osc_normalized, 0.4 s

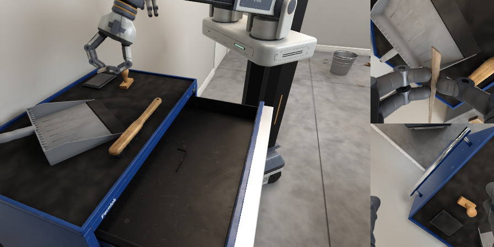R 538 18 351, 0 0 -100, 0 100 0, 126, tips 0 -75 146, 12 74 147, -12 74 147. L 775 373 279, 52 11 -85, -80 42 -43, 4, tips 0 13 129, 12 -9 130, -12 -9 130. Camera 814 1002 534, -32 -74 -59, -91 41 -2

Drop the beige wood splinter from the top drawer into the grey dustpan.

[0.000, 0.000, 0.000, 0.000, 0.000, 0.000, -1.00, 0.000, 0.000, 0.000, 0.000, 0.000, 0.000, 0.000, 0.000, 0.000, 0.398, -0.177, -0.245, 0.115, -0.116, -0.115, 1.00, 0.000, 0.000, 0.000, 0.000, 0.000, 0.000, 0.000, 0.000, 0.000]
